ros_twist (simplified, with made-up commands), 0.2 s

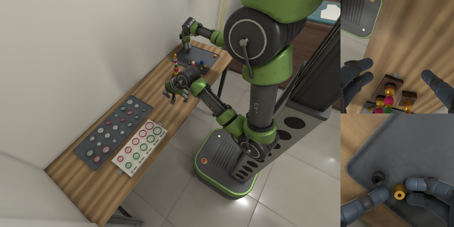R 637 -360 825, 0 0 -100, -78 62 0, 22, tips 0 -20 130, 12 19 131, -12 19 131. L 376 144 936, 10 -25 -96, 93 37 0, 71, tips 0 45 145, 12 -43 146, -12 -43 147. Base. Camera 29 603 1629, 38 -42 -82, -82 -57 -8

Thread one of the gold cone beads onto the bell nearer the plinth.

right_twist: {linear: {x: 0.000, y: 0.000, z: 0.000}, angular: {x: 0.00, y: 0.00, z: 0.00}}
right_gripper: {position: 0.022}
right_thumb: {thumb_x: 0.000, thumb_y: 0.000, thumb_z: 0.000}
right_index: {index_x: 0.000, index_y: 0.000, index_z: 0.000}
right_middle: {middle_x: 0.000, middle_y: 0.000, middle_z: 0.000}
left_twist: {linear: {x: 0.000, y: 0.000, z: 0.000}, angular: {x: 0.00, y: 0.00, z: 0.00}}
left_gripper: {position: 0.072}
left_thumb: {thumb_x: 0.000, thumb_y: 0.000, thumb_z: 0.000}
left_index: {index_x: 0.000, index_y: 0.000, index_z: 0.000}
left_middle: {middle_x: 0.000, middle_y: 0.000, middle_z: 0.000}
cmd_vel: {linear: {x: 0.000, y: 0.000}, angular: {z: 0.00}}
